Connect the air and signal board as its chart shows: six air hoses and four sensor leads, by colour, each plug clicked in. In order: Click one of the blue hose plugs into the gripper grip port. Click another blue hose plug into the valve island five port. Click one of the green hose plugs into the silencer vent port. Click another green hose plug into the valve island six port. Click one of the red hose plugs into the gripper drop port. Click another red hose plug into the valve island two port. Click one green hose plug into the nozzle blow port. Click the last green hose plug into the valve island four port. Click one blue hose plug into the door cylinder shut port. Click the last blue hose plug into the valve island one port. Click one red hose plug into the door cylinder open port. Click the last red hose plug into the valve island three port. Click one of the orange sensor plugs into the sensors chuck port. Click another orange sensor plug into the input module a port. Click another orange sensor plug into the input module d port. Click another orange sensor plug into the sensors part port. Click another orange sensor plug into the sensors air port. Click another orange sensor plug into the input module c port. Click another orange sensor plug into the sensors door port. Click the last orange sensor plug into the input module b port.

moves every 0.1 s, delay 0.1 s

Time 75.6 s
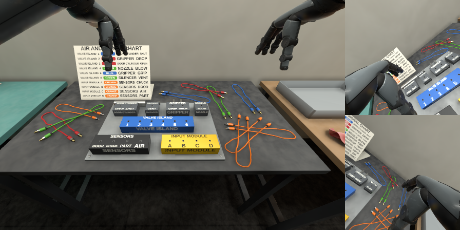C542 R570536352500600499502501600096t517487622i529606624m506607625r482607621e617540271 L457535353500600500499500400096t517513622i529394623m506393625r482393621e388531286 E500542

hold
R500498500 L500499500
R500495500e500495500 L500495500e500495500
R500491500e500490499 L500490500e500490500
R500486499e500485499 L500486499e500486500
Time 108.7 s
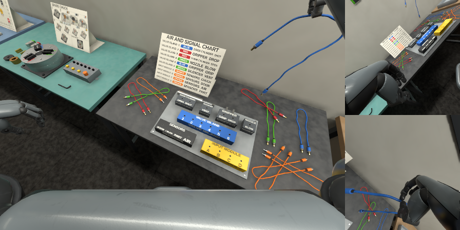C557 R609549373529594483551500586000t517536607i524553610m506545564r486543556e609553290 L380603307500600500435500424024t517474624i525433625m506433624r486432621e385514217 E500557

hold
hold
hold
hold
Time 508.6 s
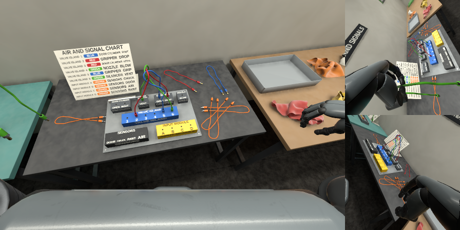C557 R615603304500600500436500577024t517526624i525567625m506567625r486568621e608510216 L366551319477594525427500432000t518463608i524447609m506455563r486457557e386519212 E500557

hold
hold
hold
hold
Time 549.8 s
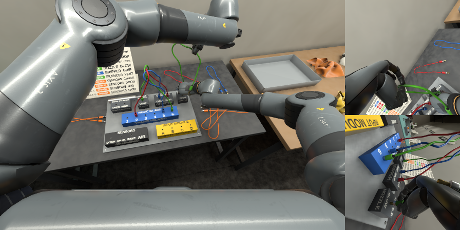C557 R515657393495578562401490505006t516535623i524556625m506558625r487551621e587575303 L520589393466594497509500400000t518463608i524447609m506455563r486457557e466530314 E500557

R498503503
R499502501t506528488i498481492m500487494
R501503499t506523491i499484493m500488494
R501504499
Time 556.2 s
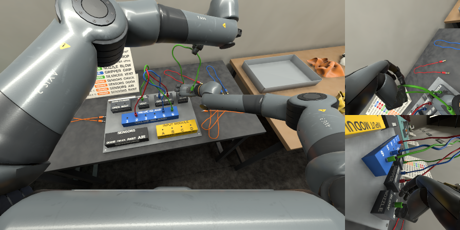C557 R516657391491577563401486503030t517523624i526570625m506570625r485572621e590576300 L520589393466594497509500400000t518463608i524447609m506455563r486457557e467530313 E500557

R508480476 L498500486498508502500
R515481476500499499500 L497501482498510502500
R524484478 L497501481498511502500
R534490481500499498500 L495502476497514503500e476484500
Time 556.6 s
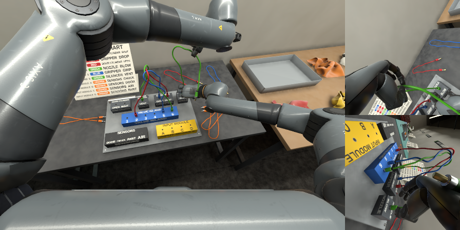C557 R520649381491577563401486503030t517523624i526570625m506570625r485570621e601578290 L519589388464593499499498400000t518463608i524447609m506455563r486457557e460527314 E500557

R542494484500499497500 L493504470497518504500e471482499
R545493484500499498500 L491505467497520504500e468485498
R544490482500499499500 L488506468496521505500e469488497
R543487480 L485507470497521505500e470490496
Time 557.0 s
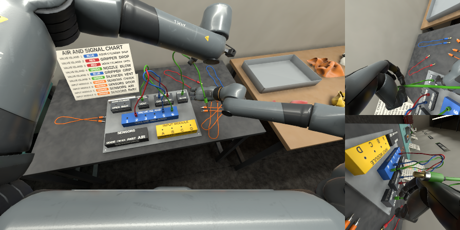C557 R536645373493577563401489501030t517523624i526570625m506570625r485570621e611565283 L516591376459591506474494404000t518463608i524447609m506455563r486457557e448520314 E500557

R541485480e512453487 L483508473498521505500e469491495
R535486482e507461488 L480508477498520506500
R525488486e505472489 L477508481498520506500
R506489487500500499500 L478508486499518505500
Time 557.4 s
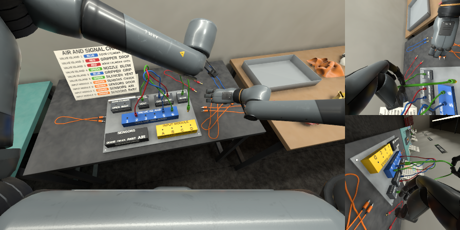C557 R554639365493577563401490501030t517523624i526570625m506570625r485570621e617547277 L508594365455588517446488417000t518463608i524447609m506455563r486457557e435516312 E500557

R488488488 L481507491499514504500
R479488486 L482506493499513504500
R476486484500499499500 L483505494500512503500
R476485482500499498500 L483505496500511503500
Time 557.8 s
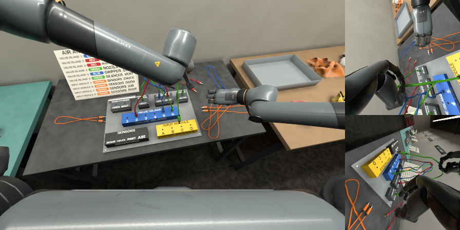C557 R551634359493577563400491501030t517523624i526570625m506570625r485570621e621546270 L500597360455585527428483433000t518463608i524447609m506455563r486457557e424515309 E500557

R475483482 L483505497500511503500
R471481481501500499500 L483505497500511503500
R468480480501499498500 L484504498500510503500
R472483483 L487504499500508502500
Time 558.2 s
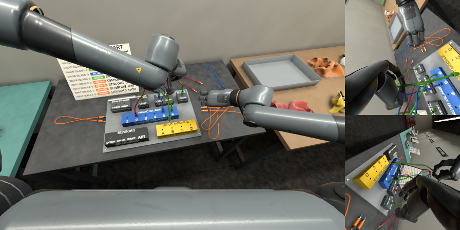C557 R540626351495577563400493500030t517523624i526570625m506570625r485570621e623556263 L492599359456583536418480446000t518463608i524447609m506455563r486457557e414516306 E500557

R480487487 L491502499501506502500e491498495
R490494493 L495501499501504501500e495497496
hold
R500500500
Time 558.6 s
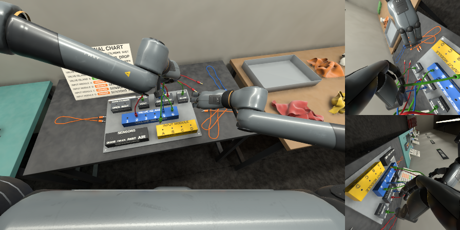C557 R531621345496577564400495499030t517523624i526570625m506570625r485570621e623560262 L488600359458581541414479454000t518463608i524447609m506455563r486457557e411516304 E500557

hold
hold
hold
hold
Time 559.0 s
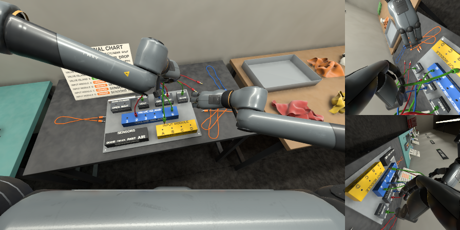C557 R531621345495577564400495499030t517523624i526570625m506570625r485570621e623560262 L488600359458581541414479454000t518463608i524447609m506455563r486457557e410516303 E500557

L500500500
hold
hold
hold
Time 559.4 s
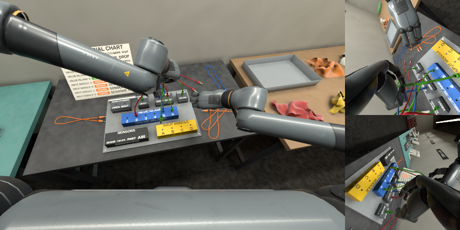C557 R531621345495577564400494499030t517523624i526570625m506570625r485570621e623560262 L488600359458581541414479454000t518463608i524447609m506455563r486457557e410516304 E500557

hold
hold
hold
hold
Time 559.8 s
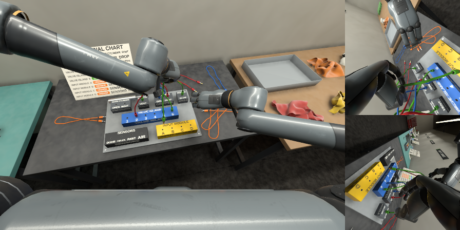C557 R531621345495577564400495499030t517523624i526570625m506570625r485570621e623560262 L488600359458581541414479454000t518463608i524447609m506455563r486457557e410516303 E500557

hold
hold
hold
hold
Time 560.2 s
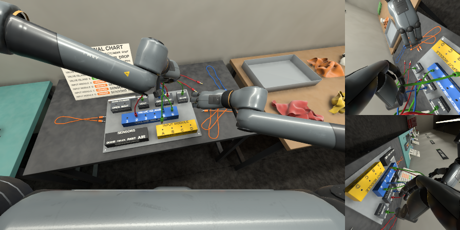C557 R531621345495577564400495499030t517523624i526570625m506570625r485570621e623560262 L488600359458581541414479454000t518463608i524447609m506455563r486457557e410516303 E500557

hold
hold
hold
hold
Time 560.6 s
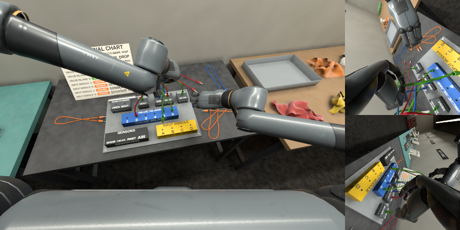C557 R531621345495577564400494499030t517523624i526570625m506570625r485570621e623560262 L488600359458581541414479454000t518463608i524447609m506455563r486457557e410516303 E500557

hold
hold
hold
hold
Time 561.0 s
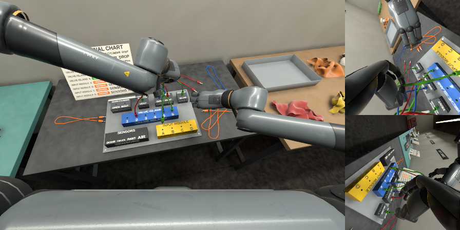C557 R531621345495577564400494499030t517523624i526570625m506570625r485570621e623560262 L488600359458581541414479454000t518463608i524447609m506455563r486457557e410516303 E500557

hold
hold
hold
hold
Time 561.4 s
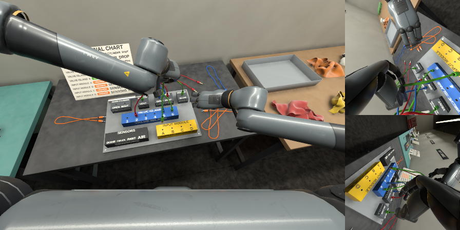C557 R531621345495577564400494499030t517523624i526570625m506570625r485570621e623560262 L488600359458581541414479454000t518463608i524447609m506455563r486457557e410516303 E500557

hold
hold
hold
hold
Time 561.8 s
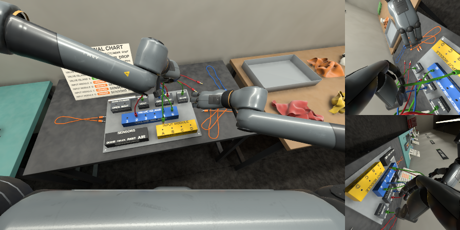C557 R531621345495577564400494499030t517523624i526570625m506570625r485570621e623560262 L488600359458581541414479454000t518463608i524447609m506455563r486457557e410516303 E500557

hold
hold
hold
hold
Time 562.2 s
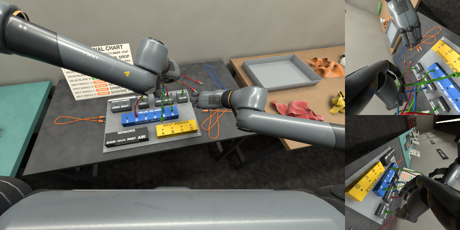C557 R531621345495577564400494499030t517523624i526570625m506570625r485570621e623560262 L488600359458581541414479454000t518463608i524447609m506455563r486457557e410516303 E500557

hold
hold
hold
hold
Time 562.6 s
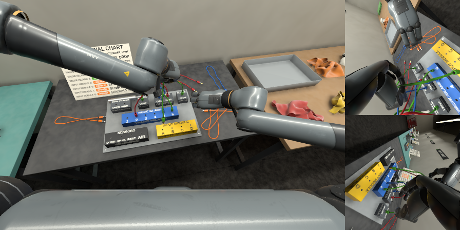C557 R531621345495577564400494499030t517523624i526570625m506570625r485570621e623560262 L488600359458581541414479454000t518463608i524447609m506455563r486457557e410516303 E500557

hold
hold
hold
hold
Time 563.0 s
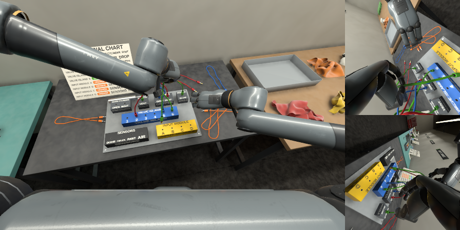C557 R531621345495577564400494499030t517523624i526570625m506570625r485570621e623560262 L488600359458581541414479454000t518463608i524447609m506455563r486457557e410516303 E500557

hold
hold
hold
hold
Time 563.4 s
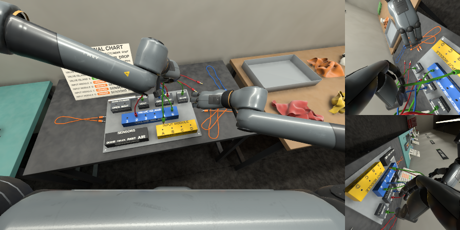C557 R531621345495577564400494499030t517523624i526570625m506570625r485570621e623560262 L488600359458581541414479454000t518463608i524447609m506455563r486457557e410516303 E500557

hold
hold
hold
hold
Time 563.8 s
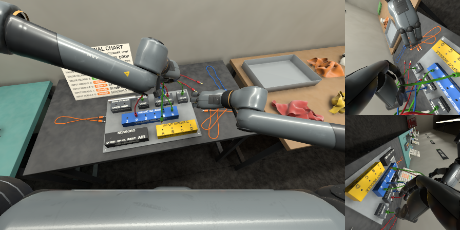C557 R531621345495577564400494499030t517523624i526570625m506570625r485570621e623560262 L488600359458581541414479454000t518463608i524447609m506455563r486457557e410516303 E500557

hold
hold
hold
hold
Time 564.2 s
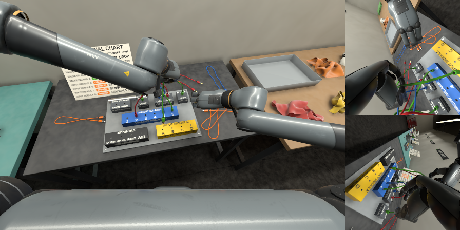C557 R531621345495577564400494499030t517523624i526570625m506570625r485570621e623560262 L488600359458581541414479454000t518463608i524447609m506455563r486457557e410516303 E500557

hold
hold
hold
hold
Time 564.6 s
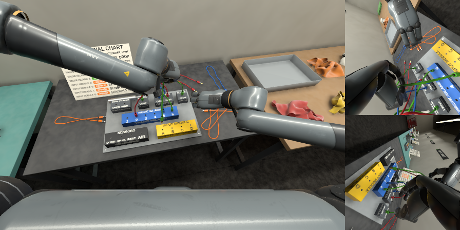C557 R531621345495577564400494499030t517523624i526570625m506570625r485570621e623560262 L488600359458581541414479454000t518463608i524447609m506455563r486457557e410516303 E500557

hold
hold
hold
hold
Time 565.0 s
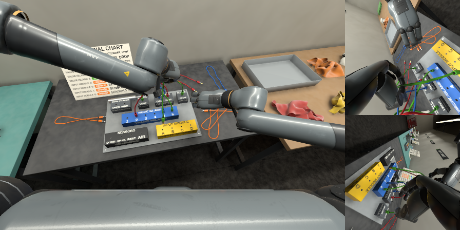C557 R531621345495577564400494499030t517523624i526570625m506570625r485570621e623560262 L488600359458581541414479454000t518463608i524447609m506455563r486457557e410516303 E500557

hold
hold
hold
hold
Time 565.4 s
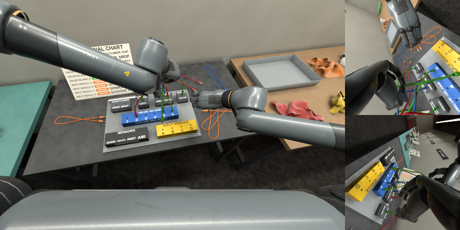C557 R531621345495577564400494499030t517523624i526570625m506570625r485570621e623560262 L488600359458581541414479454000t518463608i524447609m506455563r486457557e410516303 E500557

hold
hold
hold
hold
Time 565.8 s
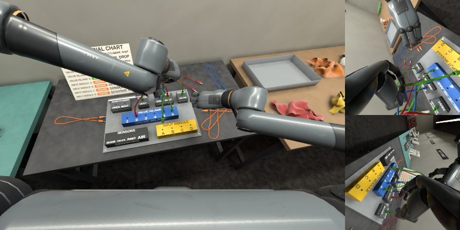C557 R531621345495577564400494499030t517523624i526570625m506570625r485570621e623560262 L488600359458581541414479454000t518463608i524447609m506455563r486457557e410516303 E500557

R484501493498500500500t500501500i500498500m500499500r500497500e496508508
R468502486495500500500t501508498i500495499m500497499e492521514
R462503483494500500500t500502500i500498500m500497500r500498500e489526517
R462503482494500500500t501507499i500496499m500497499e487527517
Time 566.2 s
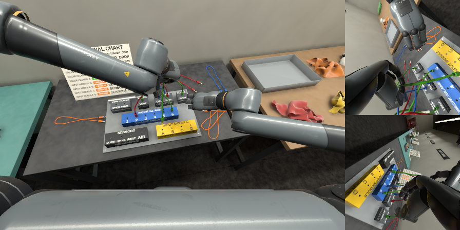C557 R524622342495579561400494499027t517525623i525568625m506569625r486568621e621564265 L488600359458581541414479454000t518463608i524447609m506455563r486457557e410516304 E500557

R463502483494500501500t501514497i499492498m500496499
R463503483494500501500t500499500i500501500m500501500
R464503483494500501500t499495501m500501501
R465504485494500501500m500502501
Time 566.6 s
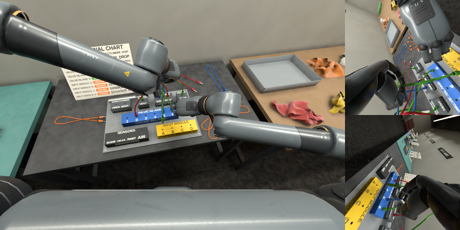C557 R507623335495584553400494500011t518536621i525562623m506565624r486568621e614576273 L488600359458581541414479454000t518463608i524447609m506455563r486457557e410516304 E500557

R469507490495500501500
R473511495497500501500
R478515501498500500500
R483518506
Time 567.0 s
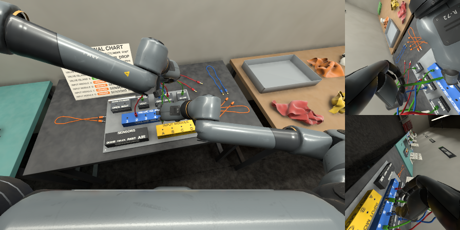C557 R494626330494588547400492501024t517527623i525567624m506567625r486568621e605586279 L488600359458581541414479454000t518463608i524447609m506455563r486457557e411516303 E500557

R488515507
R491511506
R495507503
hold
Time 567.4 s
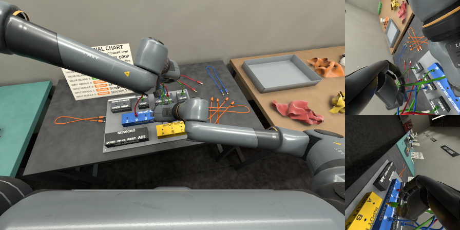C557 R488633333494588546400493501024t517527623i525567624m506567625r486568621e598591282 L488600359458581541414479454000t518463608i524447609m506455563r486457557e410516303 E500557

hold
hold
hold
R500504503500500501500
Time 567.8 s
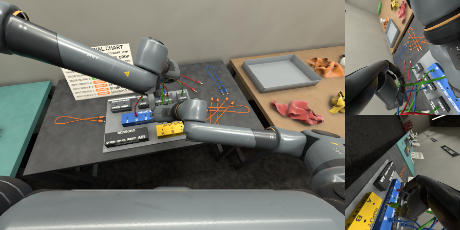C557 R487634333494588546400493501024t517527623i525567624m506567625r486568621e598592282 L488600359458581541414479454000t518463608i524447609m506455563r486457557e410516304 E500557

R500509506
R499511507
R499510506500499501500
R499508505
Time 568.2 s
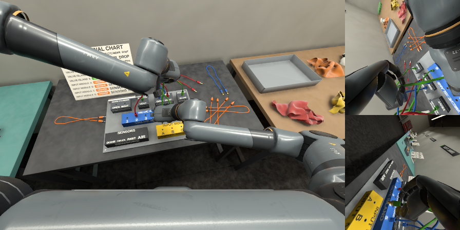C557 R487638335493588546400492500024t517527623i525567624m506567625r486568621e597592282 L488600359458581541414479454000t518463608i524447609m506455563r486457557e410516303 E500557

R500507504
hold
R500501500
hold
